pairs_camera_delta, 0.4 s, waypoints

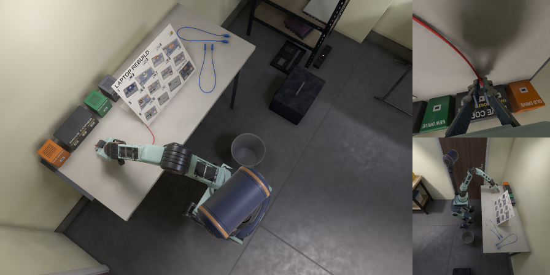R -521 46 1534, -56 -3 83, -47 83 -29, 10. Base. Camera 1501, 0 -33 -94

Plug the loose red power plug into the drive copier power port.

position x=-29 y=-38 z=-10 rotation rx=+0.6 ry=+1.5 rz=+5.9 grip=-10
